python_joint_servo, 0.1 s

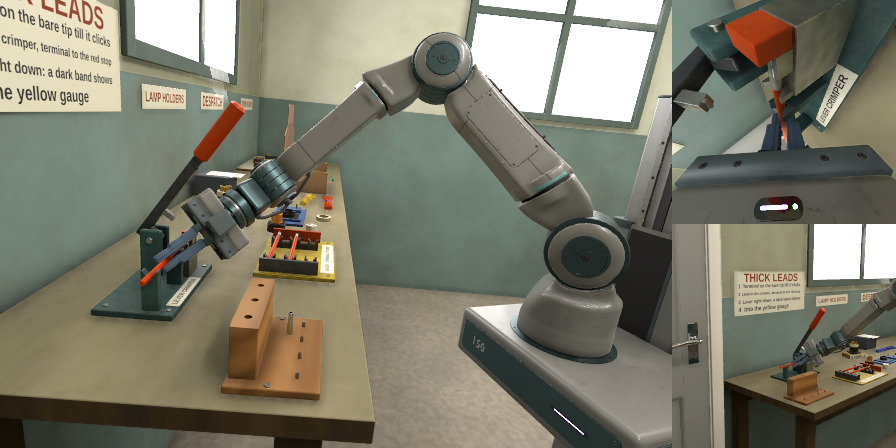R joints 47 42 26 99 82 31 -13, 702 -175 64, 79 36 -50, -59 18 -79, 7. Torso joints 386. Base. Camera 668 482 312, -33 -91 -26, -94 32 10
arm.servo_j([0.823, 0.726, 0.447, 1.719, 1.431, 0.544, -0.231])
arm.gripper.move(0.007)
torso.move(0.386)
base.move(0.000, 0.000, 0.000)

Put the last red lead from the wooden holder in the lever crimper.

arm.servo_j([0.829, 0.728, 0.450, 1.723, 1.438, 0.547, -0.238])
arm.gripper.move(0.020)
